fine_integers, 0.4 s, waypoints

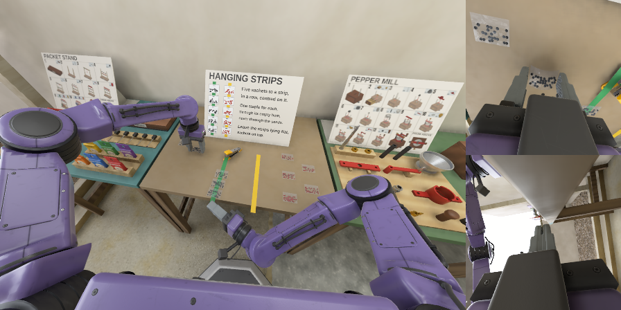R 340 95 762, 59 81 0, 0 0 -100, 1. L 585 199 794, 0 0 -100, -11 -99 0, 49. Base. Camera 127 5 1306, 64 4 -76, 7 -100 0
34015,9473,76236,-15148,4987,-4938,150,58516,19903,79398,31334,-1796,-6,4885,0,0,0

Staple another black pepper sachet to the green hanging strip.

34007,9463,76246,-15146,4986,-4938,3,52145,7051,78054,31324,-2327,27,4884,1,0,2
